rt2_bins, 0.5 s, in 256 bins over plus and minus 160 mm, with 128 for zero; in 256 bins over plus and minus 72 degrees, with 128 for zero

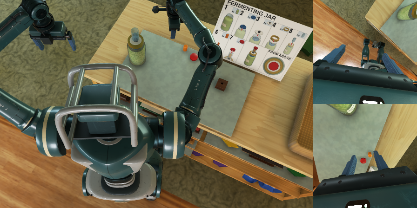R 602 -220 197, 1 1 -100, 100 6 1, 51. L 352 223 418, 0 0 -100, 0 -100 0, 110. Base. Camera -239 -152 1292, 39 0 -92, 2 -100 0

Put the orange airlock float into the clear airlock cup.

0 141 78 62 128 128 128 136 128 128 128 128 128 128 0 128 128 128
